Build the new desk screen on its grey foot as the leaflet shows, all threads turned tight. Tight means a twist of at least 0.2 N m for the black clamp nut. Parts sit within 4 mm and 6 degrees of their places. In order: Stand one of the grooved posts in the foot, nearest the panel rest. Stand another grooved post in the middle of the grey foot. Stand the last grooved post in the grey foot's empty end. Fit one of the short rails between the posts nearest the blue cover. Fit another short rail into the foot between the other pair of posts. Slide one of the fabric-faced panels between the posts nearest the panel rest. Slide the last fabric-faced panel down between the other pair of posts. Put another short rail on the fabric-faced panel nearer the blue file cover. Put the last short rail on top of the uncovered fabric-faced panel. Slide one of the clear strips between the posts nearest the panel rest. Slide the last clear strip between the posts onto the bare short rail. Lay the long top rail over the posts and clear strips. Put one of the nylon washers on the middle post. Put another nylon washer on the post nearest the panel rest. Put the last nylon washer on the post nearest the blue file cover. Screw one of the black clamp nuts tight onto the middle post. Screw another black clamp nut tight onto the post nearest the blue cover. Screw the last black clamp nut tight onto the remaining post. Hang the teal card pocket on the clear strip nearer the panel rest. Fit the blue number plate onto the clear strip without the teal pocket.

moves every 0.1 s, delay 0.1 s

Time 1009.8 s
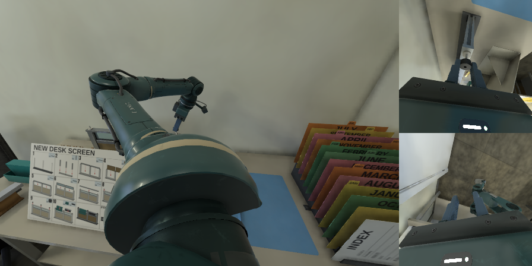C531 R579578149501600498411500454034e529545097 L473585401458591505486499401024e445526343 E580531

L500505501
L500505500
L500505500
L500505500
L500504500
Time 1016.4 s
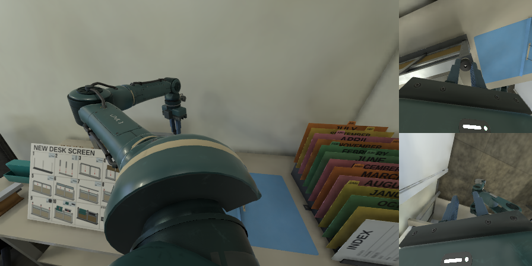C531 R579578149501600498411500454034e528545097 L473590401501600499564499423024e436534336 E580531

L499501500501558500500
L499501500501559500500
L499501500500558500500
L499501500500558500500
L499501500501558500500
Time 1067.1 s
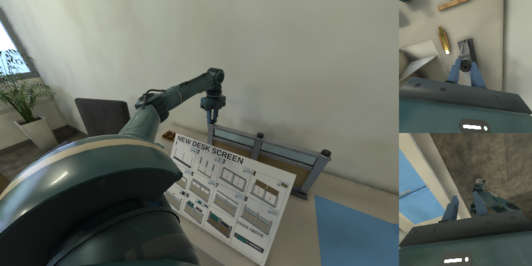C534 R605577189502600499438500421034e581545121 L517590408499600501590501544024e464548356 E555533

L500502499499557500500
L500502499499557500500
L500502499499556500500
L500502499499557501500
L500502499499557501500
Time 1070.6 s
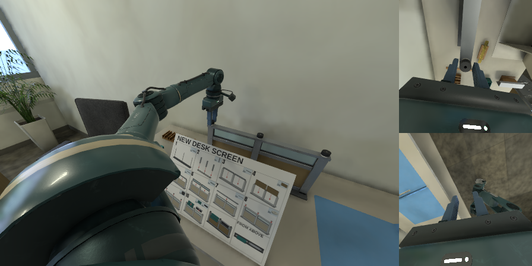C534 R605577189502600499438500421034e581545121 L517590408499600500448499414034e463547356 E555533

L500500500501442500500
L500500500500442500500
L500500500500442500500e500499500
L500501500500442500500
L500500500500442500500
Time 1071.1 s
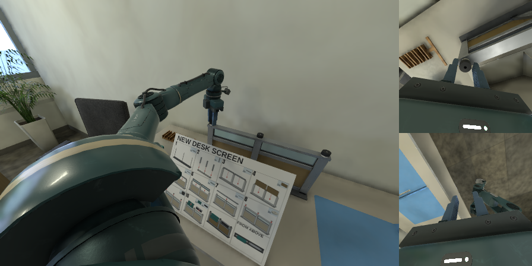C534 R605577189502600499438500421034e581544121 L517590408499600500547501412034e463547356 E555533

L500500500500442500500
L500500500501443500500
L500500500501442500500e499500500
L500500500500442500500
L500499500500442500500
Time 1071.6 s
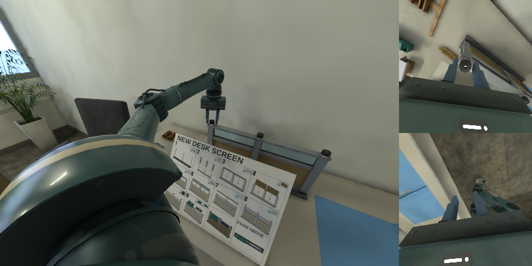C534 R605577189502600499438500421034e581544121 L517590408499600500600501496034e463548356 E555533

L500500500500443500500
L500500500501442500500e499499500
L500500500501442500500
L500500500500442500500
L500500500500443500500
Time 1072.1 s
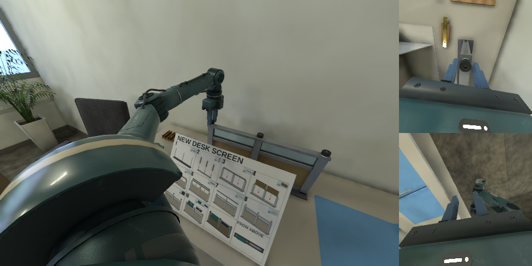C534 R605577189502600499438500421034e581544121 L517590408499600500546501589034e464548356 E555533

L500500500500442500500
L500500500501444500500e499500500
L500501500501454500500
L500500500500468500487
L500500500500492500500
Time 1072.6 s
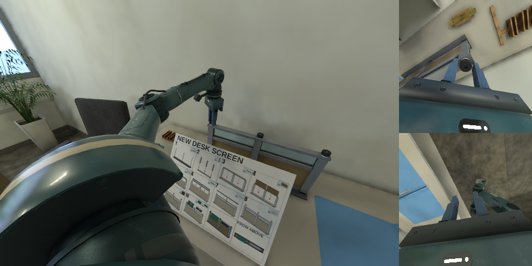C534 R605577189502600499438500421034e581545121 L517590408499600500466500594034e464549356 E555533

L500500500500517500500
L500500500500539500492
L500500500500551500500
L500500500500557500500e499495501
L500500500499558500504
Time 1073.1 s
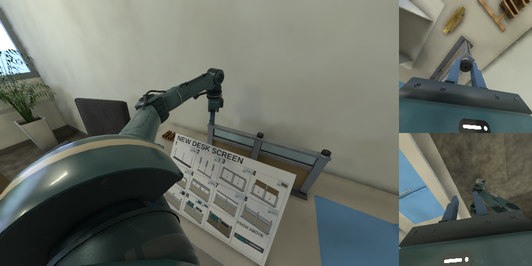C534 R605577189502600499438500421034e581545121 L517590408499600500526500597025e464548356 E555533

L500500500499558500500
L500500500499558500500
L500500500499558500500
L500500500499558500500
L500500500500558500500
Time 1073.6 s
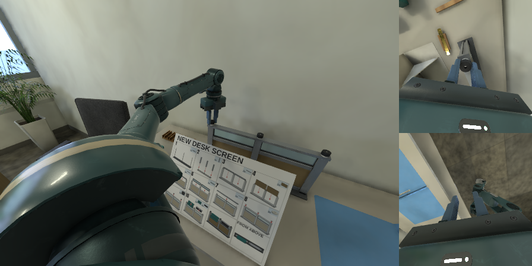C534 R605577189502600499438500421034e581545121 L517590408499600500596501527025e463548356 E555533

L500500500500558500500e499496501
L500500500499558500500
L500500500499558500500
L500500500500558501500
L501500500500558500500
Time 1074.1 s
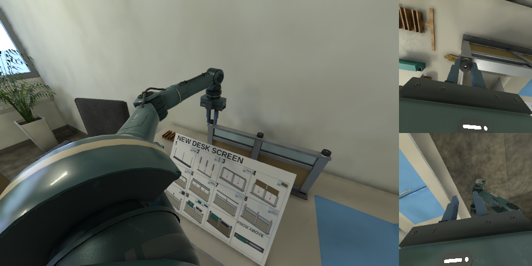C534 R605577189502600499438500421034e581544121 L517590408499600500579500438025e463547356 E555533

L501499500500558500500
L501499500500559500500
L501499500499558500500e500495500
L501499500499557500500
L501499500499558500500
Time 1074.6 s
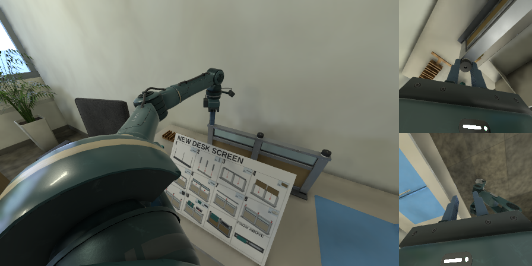C534 R605577189502600499438500421034e581545121 L517590408499600500488500401025e463547356 E555533

L501499500500559500500
L501499500500559500500
L501499499499557500500
L501499499499557500500
L501499499499558500500
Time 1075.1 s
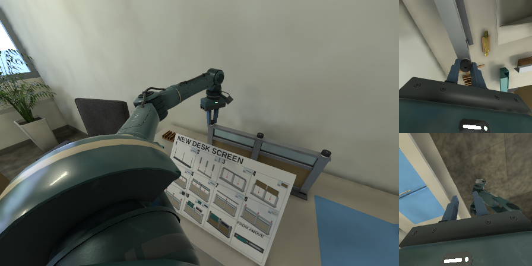C534 R605577189502600499438500421034e581545121 L517590408499600500409499460025e463547356 E555533

L500499499499559500500e500496501
L500499499499556500500
L500499499499547500500
L500499499499535500500
L500499499500518500500
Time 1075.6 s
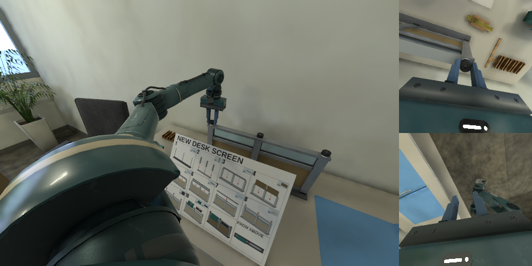C534 R605577189502600499438500421034e581545121 L517590408499600500413499550025e463546356 E555533

L500499499500507500500
hold
hold
L500499500500488500510
L500499499500474500509
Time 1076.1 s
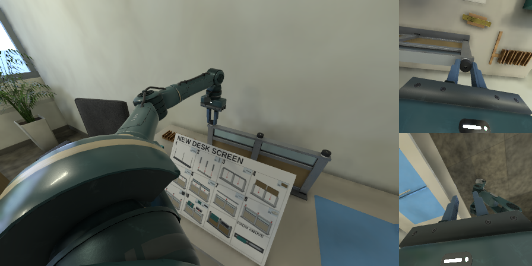C534 R605577189502600499438500421034e581545121 L517590408499600500419499559026e463546356 E555533

L500500500500459500500
L500501500500448500500
L500501500500444500500e499499500
L500500500500443500500
L499499500500443500500
